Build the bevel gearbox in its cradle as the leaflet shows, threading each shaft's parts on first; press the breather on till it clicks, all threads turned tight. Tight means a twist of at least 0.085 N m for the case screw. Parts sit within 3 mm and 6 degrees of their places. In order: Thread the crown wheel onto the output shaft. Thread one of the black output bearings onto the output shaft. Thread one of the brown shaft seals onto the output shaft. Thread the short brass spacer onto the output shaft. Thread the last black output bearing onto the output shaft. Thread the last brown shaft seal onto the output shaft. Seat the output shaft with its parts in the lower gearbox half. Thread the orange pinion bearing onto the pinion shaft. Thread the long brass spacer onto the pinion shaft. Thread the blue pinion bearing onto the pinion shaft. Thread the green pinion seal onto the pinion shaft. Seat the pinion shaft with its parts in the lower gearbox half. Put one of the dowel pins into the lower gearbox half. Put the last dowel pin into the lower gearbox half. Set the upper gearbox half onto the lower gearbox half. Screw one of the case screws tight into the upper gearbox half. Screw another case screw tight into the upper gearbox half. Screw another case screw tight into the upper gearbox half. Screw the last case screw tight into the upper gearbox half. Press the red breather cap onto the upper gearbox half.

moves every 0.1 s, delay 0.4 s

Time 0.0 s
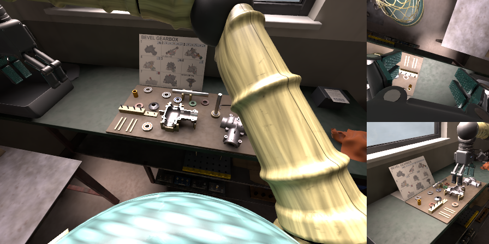C549 R400561340500600501402500519112e519520334 E511549

hold
B500500498
B500500493
B500500485
B500500477
B500500471
R501500500 B500500464
R501500500 B500500457
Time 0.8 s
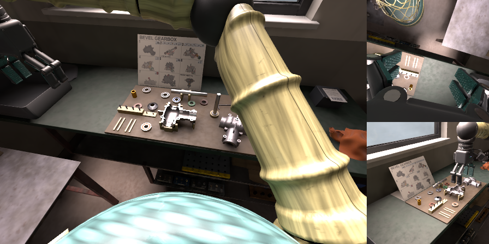C549 R400561340500600501402500519112e518520334 E511549

B500500451
R501499500 B500500445
B500500439
R501500500 B500500435
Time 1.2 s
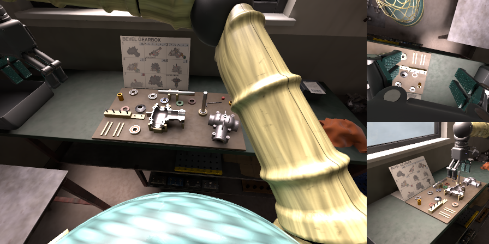C549 R400561340500600501402500519112e517520334 E511549

B500500431
B500500427
R500499500 B500500423
B500500421
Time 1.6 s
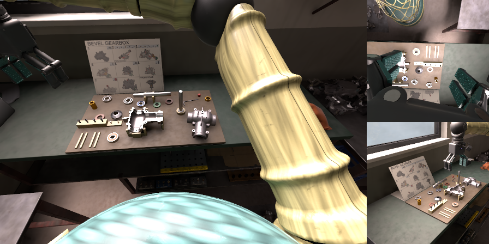C549 R400561341500600501402500519112e516520335 E511549

B500500420
B500500418
B500500417
B500500418
